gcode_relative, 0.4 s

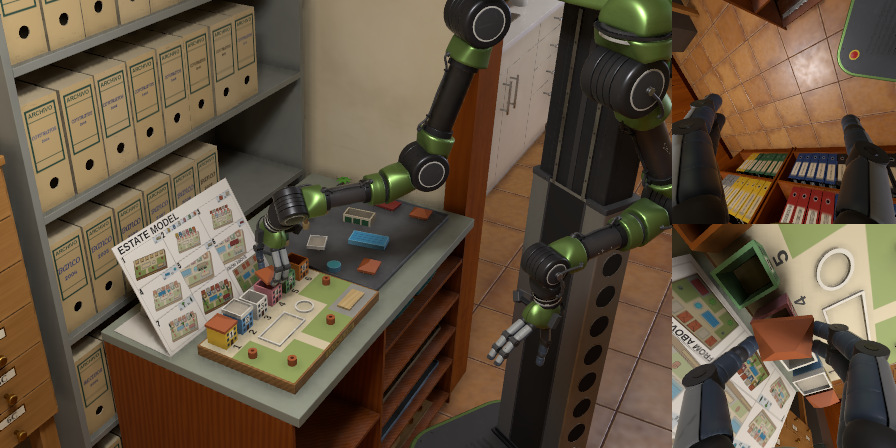R 555 -372 901, 10 1 -99, -13 99 0, 55, tips 0 -36 145, 12 36 147, -12 36 147. L 236 216 923, 43 0 -90, -90 1 -43, 126, tips 0 75 145, 12 -74 147, -12 -74 147. Base. Camera 1261 1211 2095, -42 -74 -52, -87 49 0

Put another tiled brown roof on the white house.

T1 G91 G1 X39.2 Y16.9 Z-4.0 A0.1 B0.5 C15.6 S40.3
T2 G91 G1 X0.3 Y0.0 Z-0.1
